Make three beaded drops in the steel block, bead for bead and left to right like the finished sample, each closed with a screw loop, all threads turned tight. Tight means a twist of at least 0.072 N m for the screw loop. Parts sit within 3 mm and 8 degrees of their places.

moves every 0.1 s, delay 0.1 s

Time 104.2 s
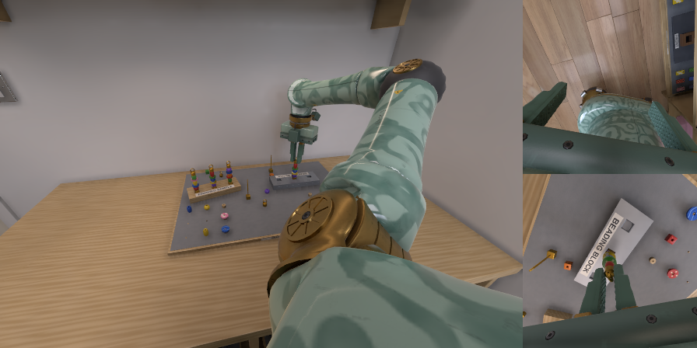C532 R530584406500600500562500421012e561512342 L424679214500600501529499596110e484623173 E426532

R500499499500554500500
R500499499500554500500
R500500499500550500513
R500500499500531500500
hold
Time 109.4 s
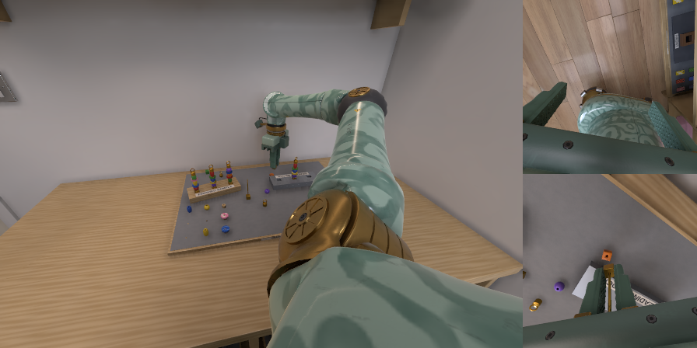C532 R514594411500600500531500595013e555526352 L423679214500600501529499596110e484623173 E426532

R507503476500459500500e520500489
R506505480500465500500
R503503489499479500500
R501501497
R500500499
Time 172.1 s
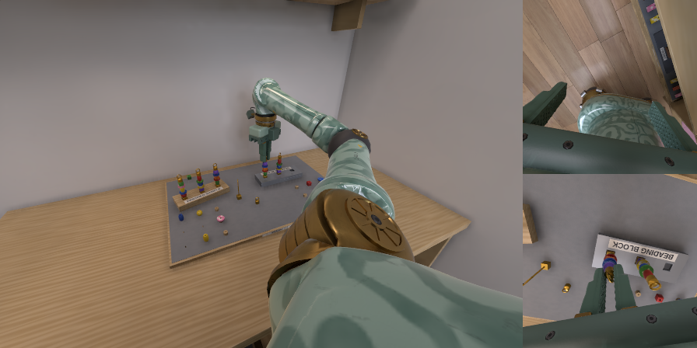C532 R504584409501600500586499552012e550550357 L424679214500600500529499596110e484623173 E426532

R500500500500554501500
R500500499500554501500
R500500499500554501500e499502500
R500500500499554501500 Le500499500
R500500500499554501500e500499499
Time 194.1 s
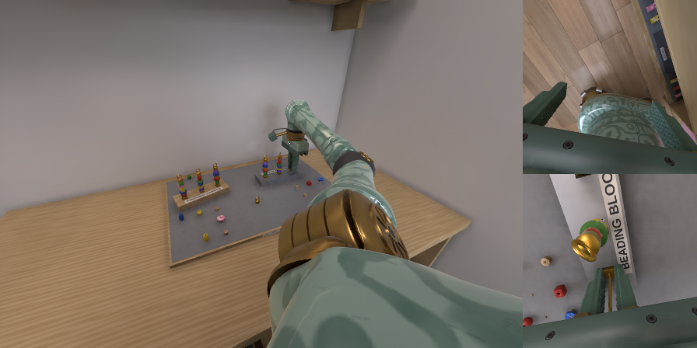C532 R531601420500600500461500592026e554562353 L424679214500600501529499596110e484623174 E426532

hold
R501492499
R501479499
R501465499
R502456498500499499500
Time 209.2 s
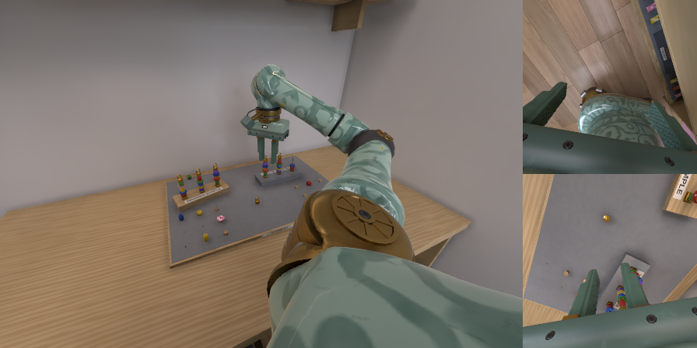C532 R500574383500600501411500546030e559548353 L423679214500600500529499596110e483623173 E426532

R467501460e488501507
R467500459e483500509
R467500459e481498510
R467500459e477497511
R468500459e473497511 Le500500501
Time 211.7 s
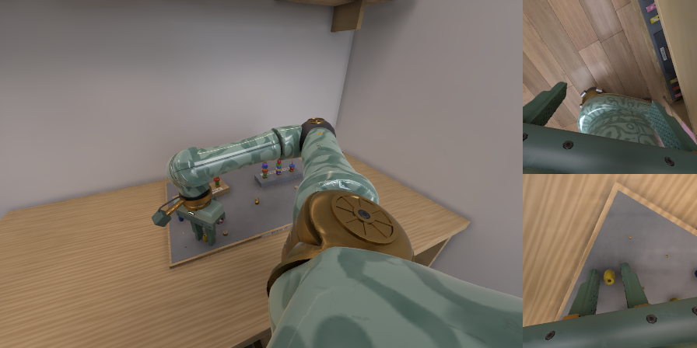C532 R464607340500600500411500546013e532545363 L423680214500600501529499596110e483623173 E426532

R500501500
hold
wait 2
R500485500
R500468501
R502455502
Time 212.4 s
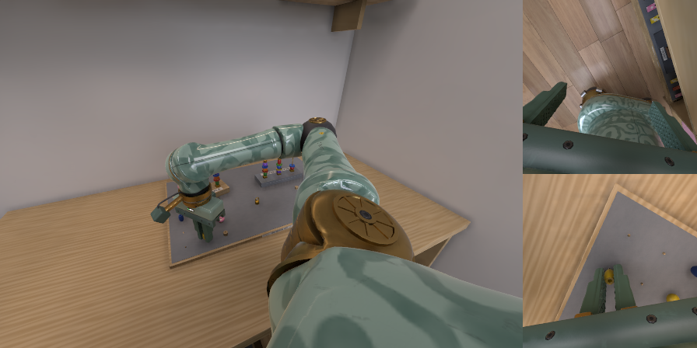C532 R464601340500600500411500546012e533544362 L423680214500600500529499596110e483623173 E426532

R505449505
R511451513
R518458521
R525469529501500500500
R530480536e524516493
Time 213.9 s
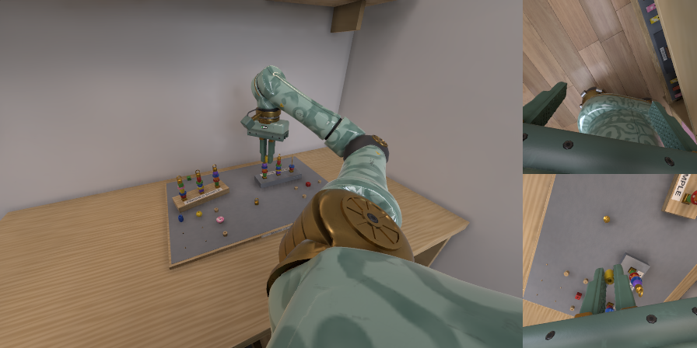C532 R509575394499600499411500546012e559551353 L423680214500600501529499596110e483623173 E426532

R535500542e496500502
R535499542e492498505
R534500541e487499508
R532504538e485498508
R523512527e489503505 Le500500500
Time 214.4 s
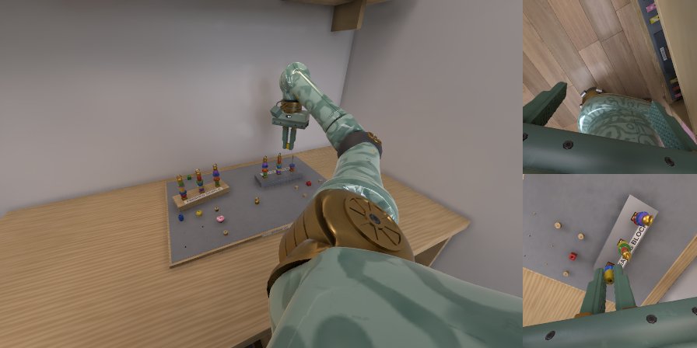C532 R528575416499600499411499546012e554549355 L423679214500600501529499596110e484623173 E426532

R513518515
R506513506
hold
R501500500
hold
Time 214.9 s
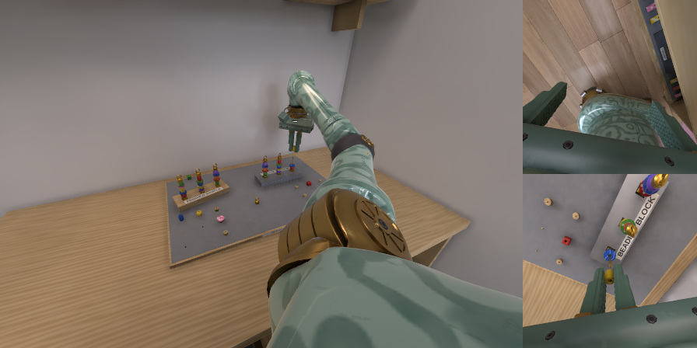C532 R531580420500600500411500546012e553552356 L423679214500600501529499596110e484623173 E426532

hold
R500505500
R500510500
R500509500
R500506499
R500504499
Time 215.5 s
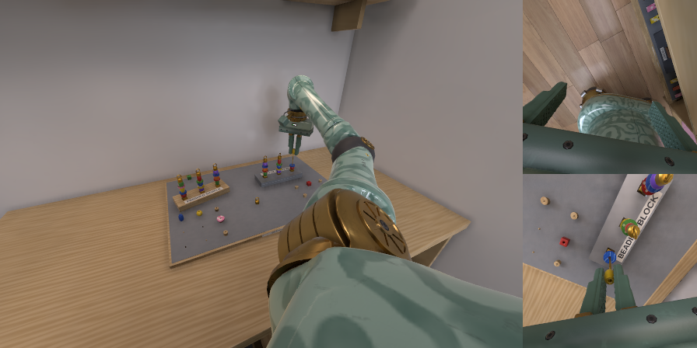C532 R531584420500600500411500546012e553553355 L423679214500600501529499596110e483623173 E426532

R500505500
R500510500
R500515500
R500517500
R500516500
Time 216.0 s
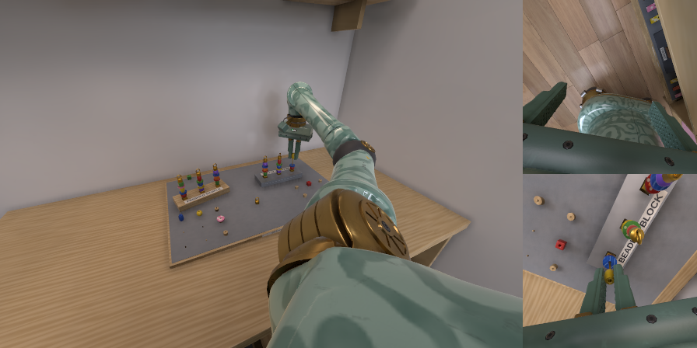C532 R531591420500600500411500546012e554556355 L423679214500600501529499596110e483623173 E426532

R501512499
R501507499
hold
R500500500
hold
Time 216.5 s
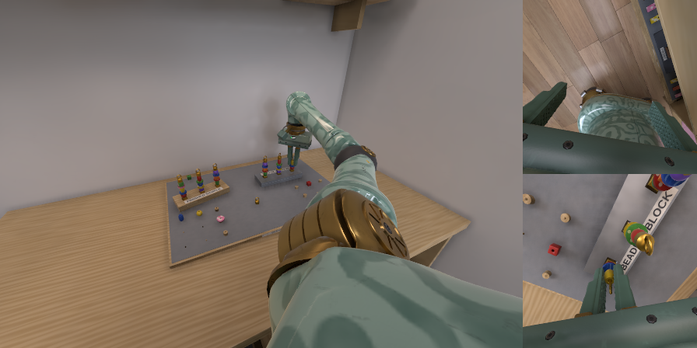C532 R531595420500600500411500546012e555558354 L423679214500600501529499596110e484623173 E426532

hold
R500499500500500500514
hold
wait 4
R501497499
R501484499
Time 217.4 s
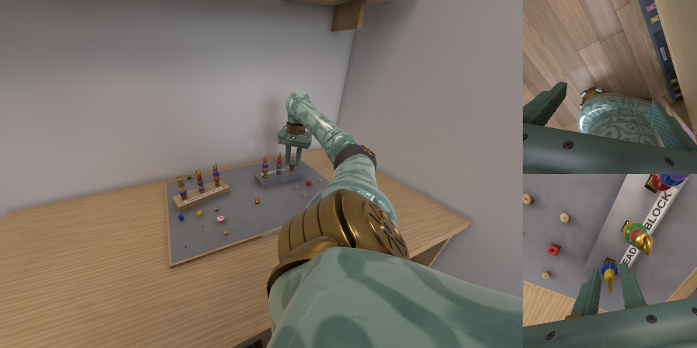C532 R531595420500600500411500546026e555558354 L423679214500600501529499596110e484623173 E426532

R500469499
R495459494
R488459487500500500512
R478474477
R468490466
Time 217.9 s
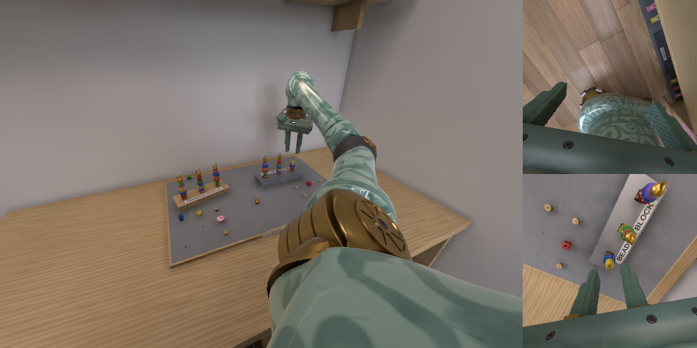C532 R525576414500600501411499546038e555551355 L423679214500600501529499596110e483623173 E426532

R464499460
R463500459
R464500460
R463501460
R463501460
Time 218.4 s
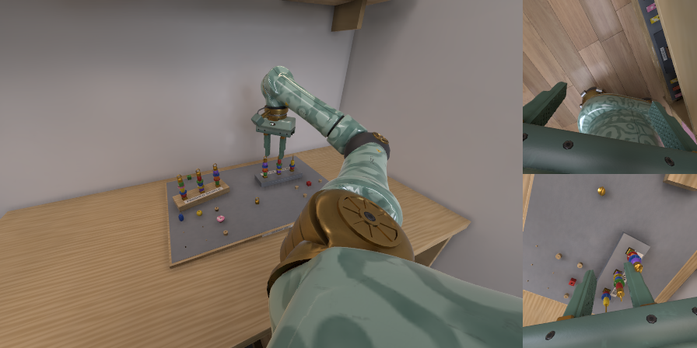C532 R507576395500600501411499546038e559549353 L423679214500600500529499596110e483623173 E426532

R463500460e489500507
R463500460e485501508
R463500460e483498510
R464500459e479497510
R464501460e475497510 Le500501501
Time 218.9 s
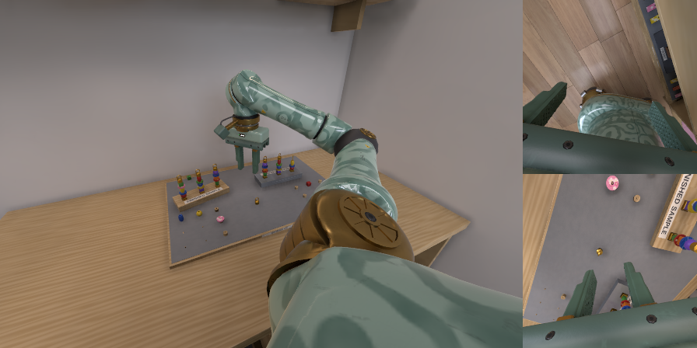C532 R487576374500600501411500546038e550548357 L423680214500600500529500596110e483623173 E426532

R465509462
R468518465
R478532475
R489542487
R496540495
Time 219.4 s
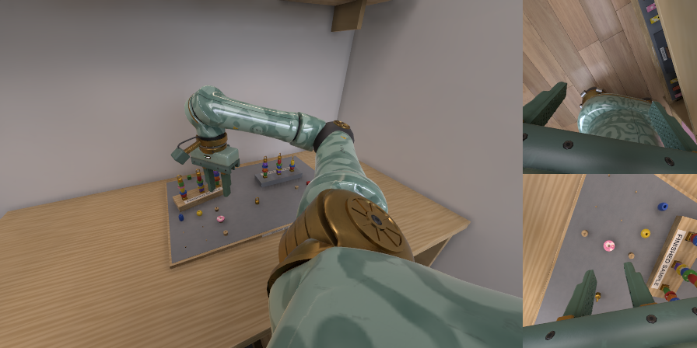C532 R471587358501600501411500546038e541546361 L423680214500600501529499596110e484623174 E426532

R499531498
R500517499e503506498
Re501505498
hold
hold
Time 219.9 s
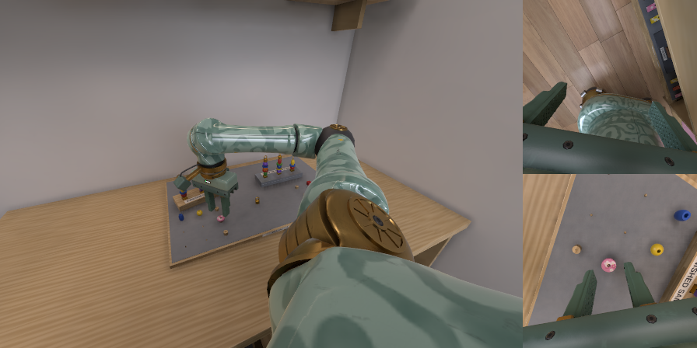C532 R470598357500600500411500546038e542548360 L423679214500600501529499596110e484623174 E426532

hold
R501510500
R502519500
R502517500
R501511499
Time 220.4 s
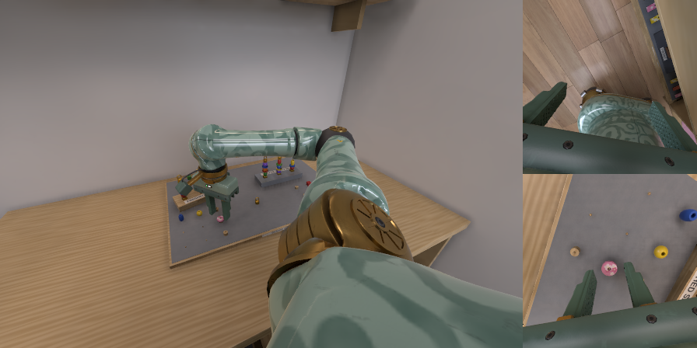C532 R471604357500600500411500546038e543549360 L423680214500600501529499596110e484623173 E426532

R500506499
hold
hold
R501499500500500500462
hold
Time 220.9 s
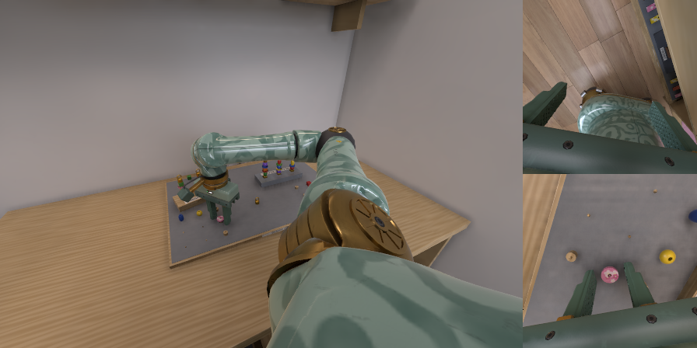C532 R471606357500600500411500546038e543549360 L423680214500600501529499596110e484623174 E426532

hold
hold
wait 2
R500483500
R501466500
R504455502
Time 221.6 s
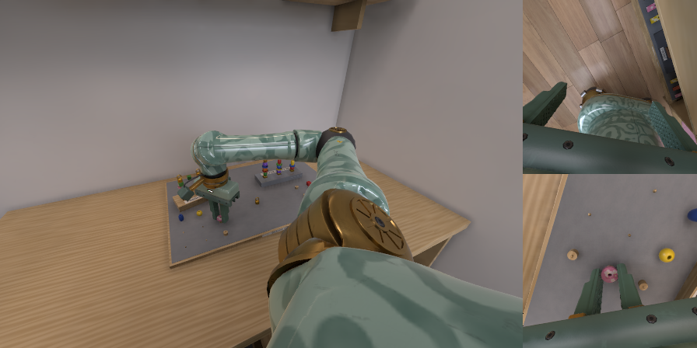C532 R471598357499600500411499546021e543549360 L423680214500600501529499596110e484623173 E426532

R508451507
R515455517
R523462525
R531475532
R535486537e520505493
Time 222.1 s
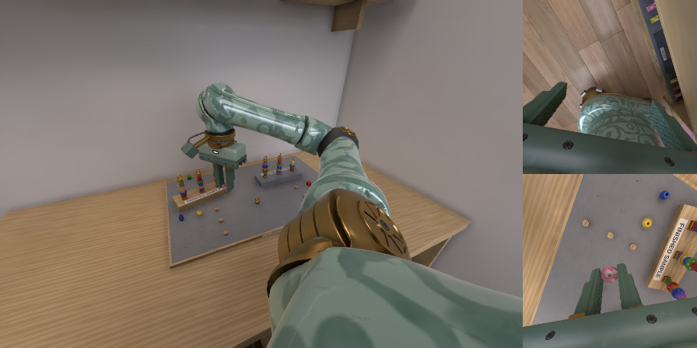C532 R479578366499600500411499546021e547550358 L423680214500600501529499596110e484623174 E426532

R537494539e520502492
R537498539e520501492
R538500540e516501493
R538500540e513500495
R538500540e509500496
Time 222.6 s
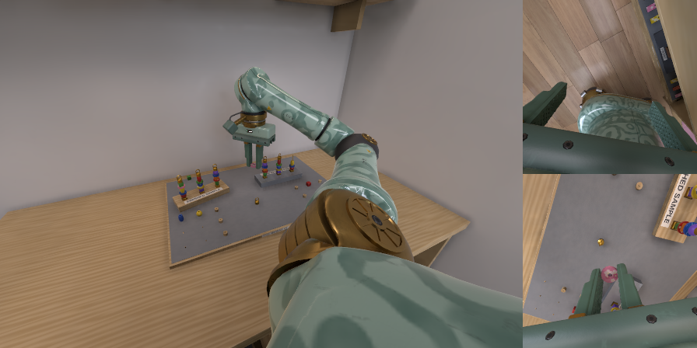C532 R501575389499600499411500546021e556551354 L423680214500600501529499596110e483623173 E426532

R538499540e505500498
R538500540e501499500
R538500540e496499502
R538500540e492499504
R535500537e488498506
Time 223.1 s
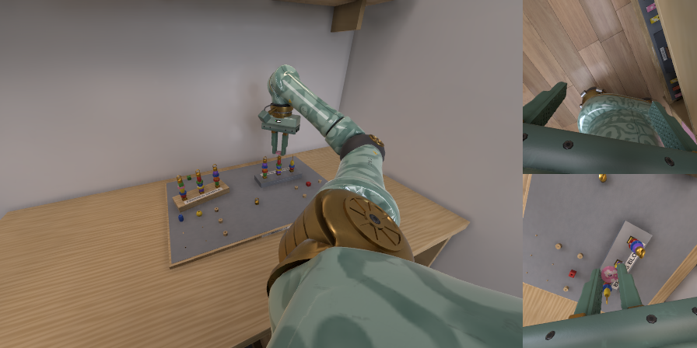C532 R522576411499600499411499546021e555551355 L423680214500600501529499596110e483623173 E426532

R528505529501500499500
R520510519
R510507509
R503502503
hold
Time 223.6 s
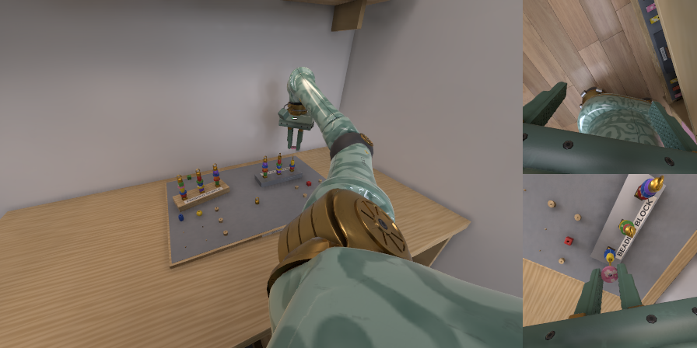C532 R531578420500600500411500546021e552551356 L423679214500600501529499596110e483623173 E426532

hold
R501511501
R501521501
R500517500
R499508499
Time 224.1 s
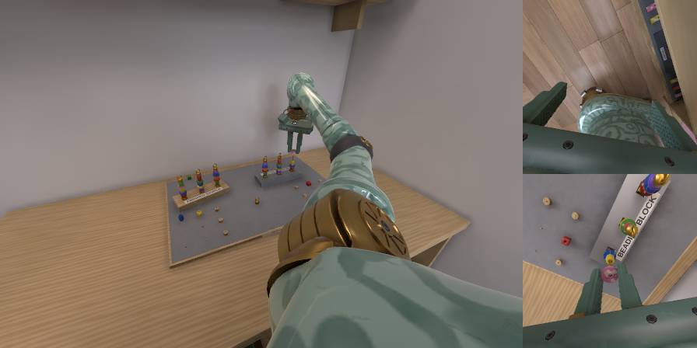C532 R531584420500600500411500546021e553554356 L423680214500600500529499596110e483623173 E426532

R500504498
R501505499
R501509500
R500511500
R500509500
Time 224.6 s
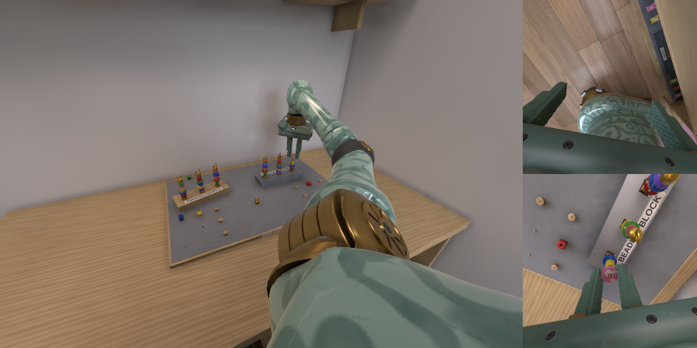C532 R531588420500600500411500546021e553556355 L423680214500600501529499596110e483623173 E426532

R500506500
hold
hold
hold
R501500500500500500513
hold
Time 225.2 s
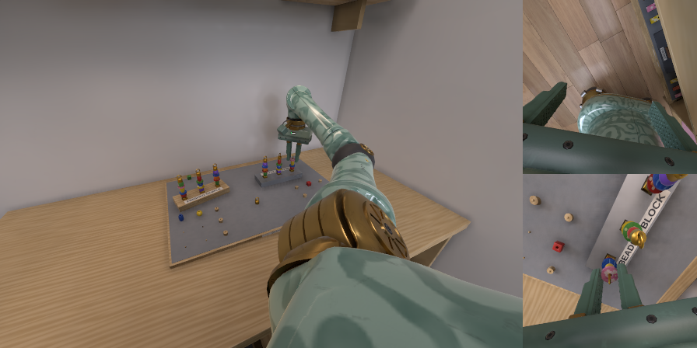C532 R531591420500600500411500546025e554557355 L423680214500600501529499596110e484623173 E426532

hold
R500499499
R499491499499501500500
R498477499498501501500
R490468498498506501500
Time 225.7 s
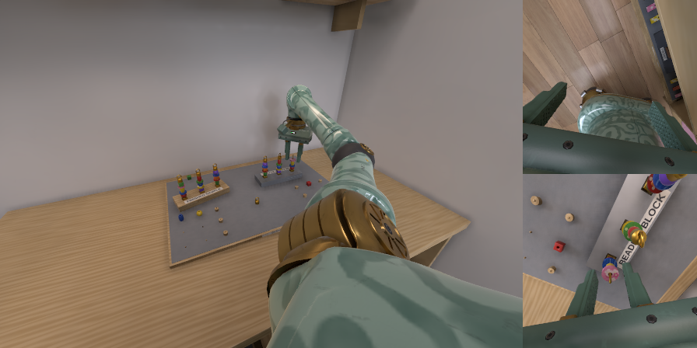C532 R530588420500600499411500546034e552554356 L423679214500600500529499596110e483623173 E426532

R477466497498515501500
R464473496498522501496
R454487495498528502500
R450496495498531502500
R449499495498532502500
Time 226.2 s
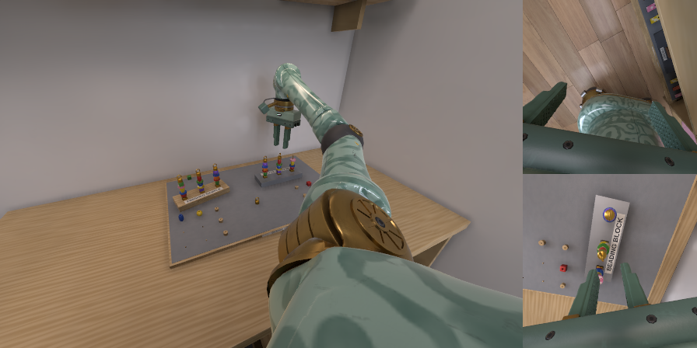C532 R513575418496600497435500576030e543545360 L423680214500600500529499596110e483623173 E426532

R449499496499533503500
R449499496499533503500
R449499496499532503500
R449499496500532503500
R449499496501533503500
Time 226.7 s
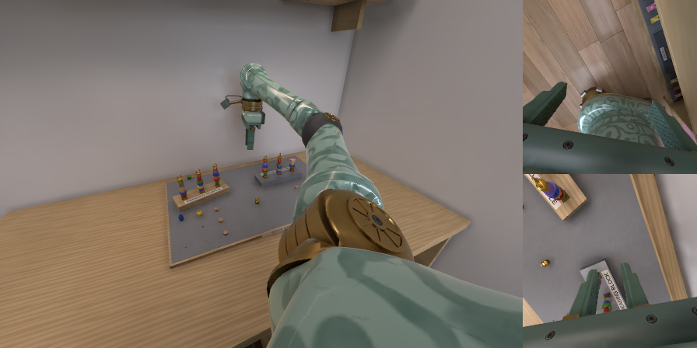C532 R484575416491600499491500600030e531540363 L423680214500600500529500596110e484623173 E426532

R449499496501533504500
R450500497501532504500e472484500 Le500499500
R450500497501532503500
R450499497502533503500
R450503497502533503500
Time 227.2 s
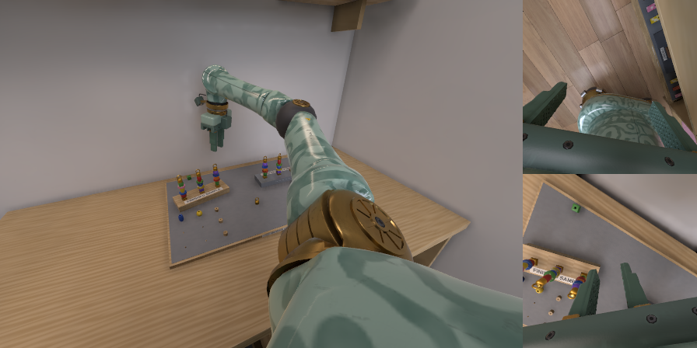C532 R453576415488599509556500583030e513533362 L423680214500600500529500596110e483623174 E426532

R453510498502531503500
R457521498502527502500
R466531499502522502500
R477539499501515501500e475509492
R488539500501509501500e483509496
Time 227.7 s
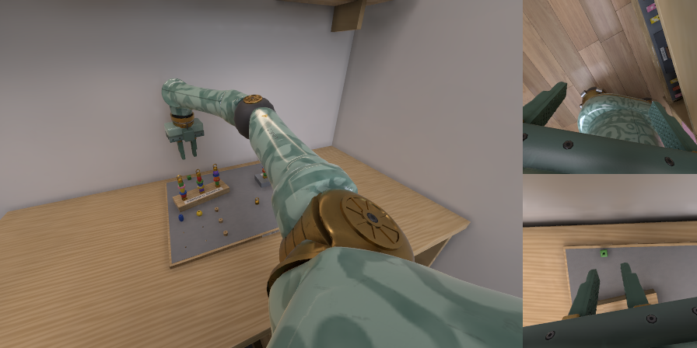C532 R432589413491598516587500549030e492533358 L423680214500600500529499596110e484623174 E426532

R495533501
R499521501
R501509501500500500500
hold
hold
